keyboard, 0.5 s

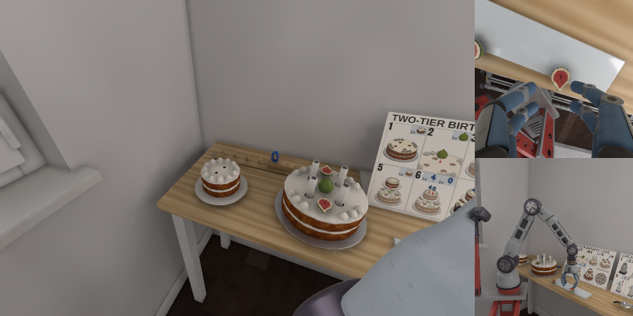R 566 438 163, -1 100 0, 100 1 -4, 52, tips 18 -34 146, 18 34 146, -18 34 147, -18 -34 146. Base. Head -26 34. Camera 507, 0 57 82, 100 0 0

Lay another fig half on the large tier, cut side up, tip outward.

> d10 f4 e2
